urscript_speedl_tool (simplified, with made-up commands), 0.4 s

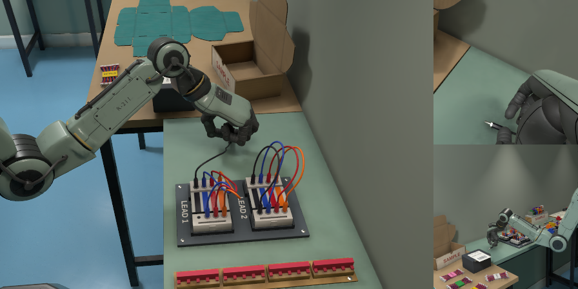R 35 609 761, 1 99 10, 99 0 -11, 6, tips 22 38 129, 24 75 131, 8 52 90, -13 48 79. Base. Camera 633, 0 64 77, 100 -1 0

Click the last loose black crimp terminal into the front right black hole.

speedl(in_tool([0.012, 0.002, 0.038, 0.00, 0.00, 0.05]), a=5)
rq_move(240)
set_thumb([0.000, 0.000, 0.000])
set_index([0.000, 0.000, 0.000])
set_middle([0.000, 0.000, 0.000])
set_ring([0.000, 0.000, 0.000])
set_base([0.000, 0.000, 0.000])
